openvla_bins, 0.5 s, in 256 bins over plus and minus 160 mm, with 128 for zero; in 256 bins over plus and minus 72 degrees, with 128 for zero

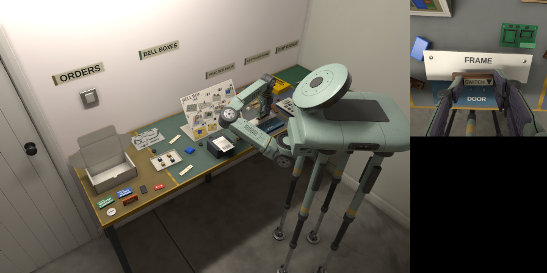R 372 -144 1893, 2 74 67, 80 -41 43, 51. Base. Camera 1221, -2 -76 -65

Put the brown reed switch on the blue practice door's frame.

130 133 131 126 131 130 85 128 128 128
